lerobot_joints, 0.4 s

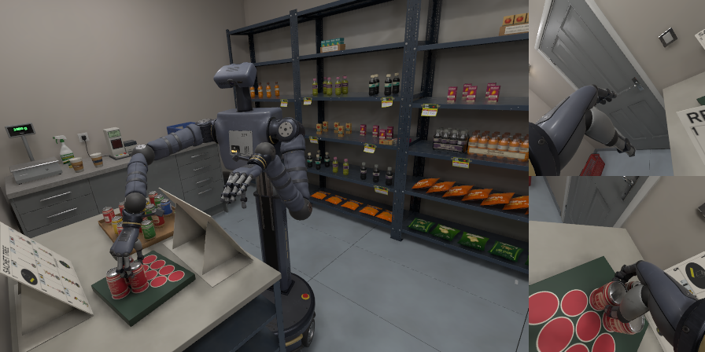R joints 83 24 -104 67 66 -42 43, 701 -109 109, 0 0 -100, 96 27 0, 46, tips 16 16 124, 25 77 125, 6 77 125, -10 42 56, -22 42 51. L joints 22 15 -4 137 7 -86 13, 539 225 327, 57 0 -82, -82 0 -57, 96, tips 15 12 123, 21 -106 124, 4 -106 125, -13 -107 122, -28 -104 102. Torso joints 801. Base. Camera 1188 694 694, -82 -45 -34, -45 89 -9
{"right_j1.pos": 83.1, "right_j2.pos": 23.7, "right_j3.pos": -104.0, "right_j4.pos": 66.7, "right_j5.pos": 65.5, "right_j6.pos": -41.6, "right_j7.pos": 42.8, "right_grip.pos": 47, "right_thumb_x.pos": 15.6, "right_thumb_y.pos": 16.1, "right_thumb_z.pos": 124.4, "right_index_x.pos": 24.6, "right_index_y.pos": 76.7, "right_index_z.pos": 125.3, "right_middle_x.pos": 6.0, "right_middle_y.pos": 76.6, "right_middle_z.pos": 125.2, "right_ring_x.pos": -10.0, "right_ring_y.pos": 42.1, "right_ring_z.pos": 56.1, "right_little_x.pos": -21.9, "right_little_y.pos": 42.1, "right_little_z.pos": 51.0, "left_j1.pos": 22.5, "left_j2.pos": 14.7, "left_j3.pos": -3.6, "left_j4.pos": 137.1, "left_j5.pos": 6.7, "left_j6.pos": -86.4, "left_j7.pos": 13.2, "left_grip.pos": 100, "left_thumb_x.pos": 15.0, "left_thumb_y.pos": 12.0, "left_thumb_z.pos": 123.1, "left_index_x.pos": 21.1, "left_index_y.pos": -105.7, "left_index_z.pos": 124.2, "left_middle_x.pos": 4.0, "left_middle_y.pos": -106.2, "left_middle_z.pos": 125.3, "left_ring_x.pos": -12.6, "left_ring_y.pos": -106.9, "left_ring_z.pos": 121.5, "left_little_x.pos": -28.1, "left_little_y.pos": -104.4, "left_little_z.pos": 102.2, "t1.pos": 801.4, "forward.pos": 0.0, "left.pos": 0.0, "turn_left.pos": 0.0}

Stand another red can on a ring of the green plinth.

{"right_j1.pos": 82.8, "right_j2.pos": 23.7, "right_j3.pos": -104.0, "right_j4.pos": 66.5, "right_j5.pos": 65.3, "right_j6.pos": -41.3, "right_j7.pos": 42.8, "right_grip.pos": 54, "right_thumb_x.pos": 16.0, "right_thumb_y.pos": 11.7, "right_thumb_z.pos": 124.4, "right_index_x.pos": 24.3, "right_index_y.pos": 80.6, "right_index_z.pos": 125.1, "right_middle_x.pos": 5.9, "right_middle_y.pos": 80.2, "right_middle_z.pos": 125.1, "right_ring_x.pos": -10.0, "right_ring_y.pos": 41.1, "right_ring_z.pos": 56.1, "right_little_x.pos": -21.6, "right_little_y.pos": 42.1, "right_little_z.pos": 50.9, "left_j1.pos": 22.5, "left_j2.pos": 14.7, "left_j3.pos": -3.6, "left_j4.pos": 137.1, "left_j5.pos": 6.7, "left_j6.pos": -86.4, "left_j7.pos": 13.2, "left_grip.pos": 100, "left_thumb_x.pos": 15.0, "left_thumb_y.pos": 12.0, "left_thumb_z.pos": 123.1, "left_index_x.pos": 21.1, "left_index_y.pos": -105.6, "left_index_z.pos": 124.2, "left_middle_x.pos": 4.0, "left_middle_y.pos": -106.2, "left_middle_z.pos": 125.3, "left_ring_x.pos": -12.6, "left_ring_y.pos": -106.9, "left_ring_z.pos": 121.5, "left_little_x.pos": -28.1, "left_little_y.pos": -104.4, "left_little_z.pos": 102.2, "t1.pos": 801.4, "forward.pos": 0.0, "left.pos": 0.0, "turn_left.pos": 0.0}
